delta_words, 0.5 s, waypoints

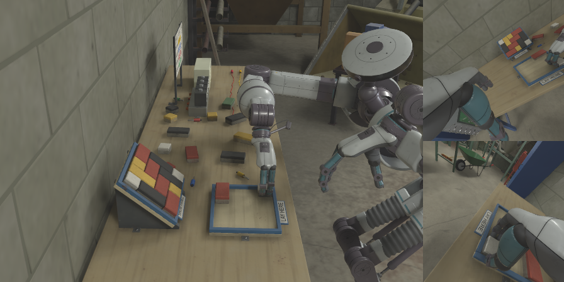R 195 868 1453, 0 100 0, -5 0 -100, 46, tips 21 23 153, 30 89 155, 6 90 154. L 362 624 1063, 0 100 0, 100 0 1, 119, tips 21 14 152, 30 -130 154, 6 -130 154. Base. Camera 914, 0 43 90, 100 0 0

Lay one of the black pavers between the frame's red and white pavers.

R left 16 up 42 away 43 cw 1 open 19t500491500i500512500m500511500 L right 0 B500500500
